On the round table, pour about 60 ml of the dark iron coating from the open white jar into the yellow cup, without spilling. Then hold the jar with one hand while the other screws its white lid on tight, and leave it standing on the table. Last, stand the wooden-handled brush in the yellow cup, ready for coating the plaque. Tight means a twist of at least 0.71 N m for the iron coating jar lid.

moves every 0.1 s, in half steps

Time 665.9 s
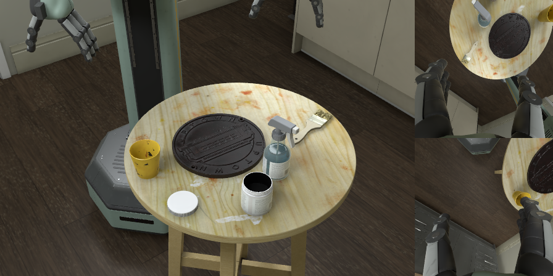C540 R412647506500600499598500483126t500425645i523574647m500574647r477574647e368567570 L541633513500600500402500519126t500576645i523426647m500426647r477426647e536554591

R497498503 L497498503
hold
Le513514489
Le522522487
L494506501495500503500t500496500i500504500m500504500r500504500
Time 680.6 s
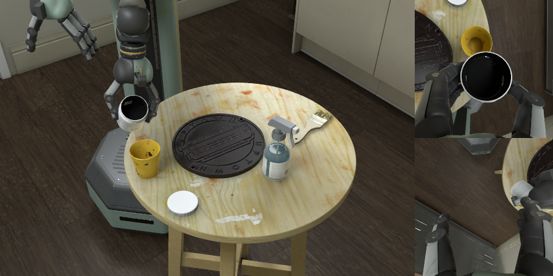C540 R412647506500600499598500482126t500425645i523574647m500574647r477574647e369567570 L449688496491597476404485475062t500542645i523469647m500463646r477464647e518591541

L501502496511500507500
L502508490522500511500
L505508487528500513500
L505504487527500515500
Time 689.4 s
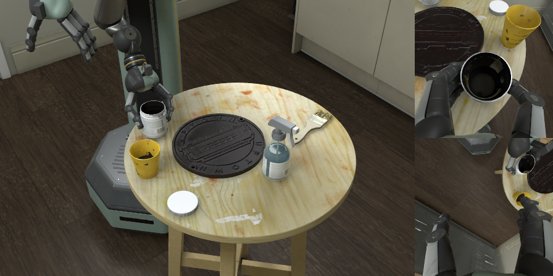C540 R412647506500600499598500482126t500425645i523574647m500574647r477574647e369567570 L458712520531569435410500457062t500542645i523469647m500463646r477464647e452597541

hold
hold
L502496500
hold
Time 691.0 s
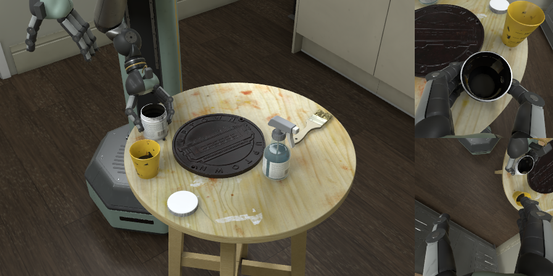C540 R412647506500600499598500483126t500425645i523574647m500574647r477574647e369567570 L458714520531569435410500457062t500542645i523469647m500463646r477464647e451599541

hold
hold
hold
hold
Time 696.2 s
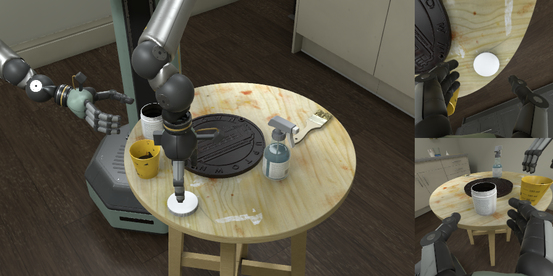C540 R436708524596521479479500402089t500446645i523553647m500553647r477553647e314668591 L480702454500600500495500400093t500556645i523445647m500446647r477445647e486616530

R501496502 L502498509
hold
hold
hold
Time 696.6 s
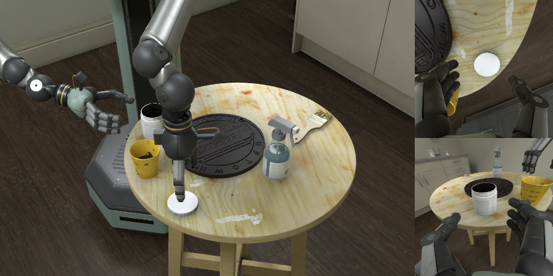C540 R436708524596521479479500402089t500446645i523553647m500553647r477553647e314668591 L480702454500600500495500400093t500556645i523445647m500446647r477445647e487615530

R513502499 L499508504t500499500i500501500m500501500r500501500
R528508496 L498520501
R545512490 L498534500
R557514487 L496544499
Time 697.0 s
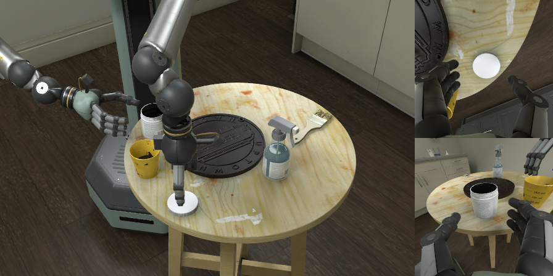C540 R442709523596521480479500402089t500446645i523553647m500553647r477553647e318670588 L480707453500600500495500400091t500555645i523446647m500446647r477446647e485619529

R559516487e548518470 L498546500
R556514490e546514472 L498542501
R549512491e542512477 L499538504
R543510494e537512482 L501532506500500502500
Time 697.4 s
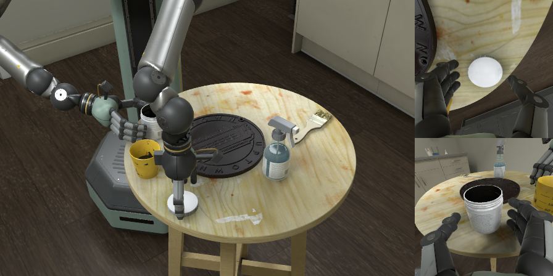C540 R454713520596521480479500402089t500446645i523553647m500553647r477553647e328674583 L479716452501600500495500400091t500555645i523446647m500446647r477446647e481627530

R532506495 L499520506
R523504497 L499512506
R511500498 L499504506
hold
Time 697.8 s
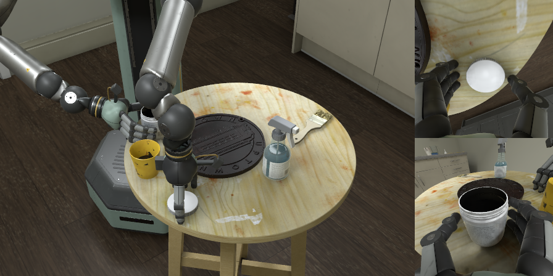C540 R459714519596521480479500402089t500446645i523553647m500553647r477553647e332675581 L479719453500600500495500400091t500555645i523446647m500446647r477446647e481630530

hold
R500500500
Rt500501500i500499500m500499500r500499500 Lt500499500i500501500m500502500r500501500
Rt500505500i500495500m500495500r500495500 Lt500495500i500505500m500505500r500505500
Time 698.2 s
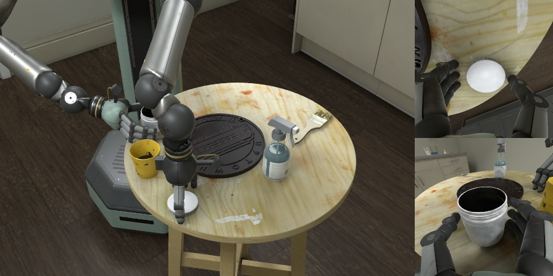C540 R459714519596521479479500402089t500446645i523553647m500553647r477553647e333675581 L479720453500600501495501400091t500555645i523446647m500447647r477446647e481630530

Rt500508500i500492500m500492500r500492500 L499502504t500492500i500508500m500508500r500508500
Rt500511500i500489500m500489500r500489500 Lt500489500i500511500m500511500r500511500
Ri500489500m500489500r500489500 Li500512500m500512500r500512500
Rt500507500i500488500m500488500r500488500 Lt500493500i500512500m500512500r500512500
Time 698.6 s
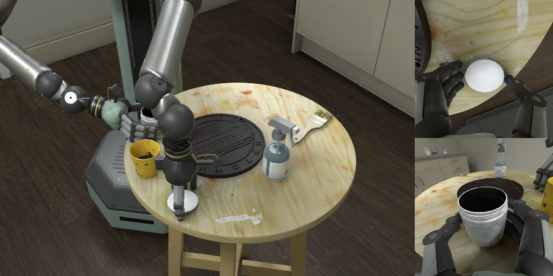C540 R459714519596521479479500402069t500455646i523542647m500542647r477542647e333675581 L479719453500600501495501400073t500547645i523455646m500456646r477455646e481630530

R500498502t500505499i500489500m500489500r500501500 Lt500494500i500512500m500512500r500512500
Rt500494500i500495500m500499500 Lt500505500i500502500m500501500r500502500
Rt500499500i500499500m500499500r500499500 Lt500493500i500501500m500506500r500501500
Rt500512499i500496499m500494499r500491499 Lt500480498i500505500m500512499r500504500
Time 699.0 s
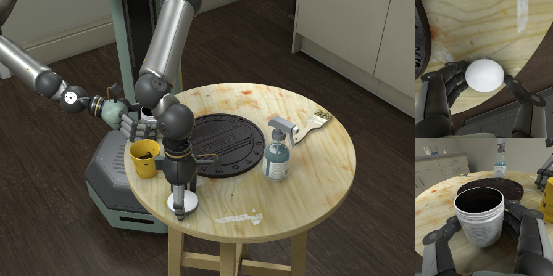C540 R459714519596521479479500402066t500453645i523534647m500537647r477542647e332675581 L479719453500600501495501400071t500547645i523462646m500458647r477462646e481630530

Rt500525496i500489498m500488498r500485498 Lt500470495i500510499m500517498r500510499
Rt500532493i500484497m500483497r500483498 Lt500474496i500511499m500518498
Rt500529493r500484497 Lt500471493i500518497m500526496r500515497
Rt500530493i500482496m500480496r500481497 Lm500527496
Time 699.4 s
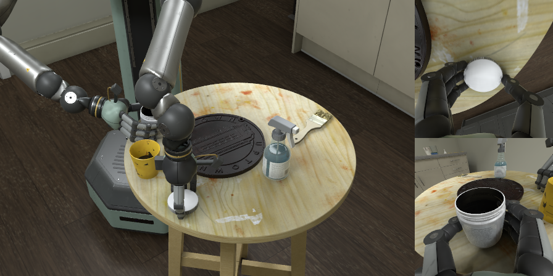C540 R459714519596521479479500402059t500459645i523533646m500536647r477538647e332675581 L479719453500600501495501400067t500542645i523462646m500457646r477464646e481630530

Rt500529493 Lt500471493r500514498
hold
hold
hold
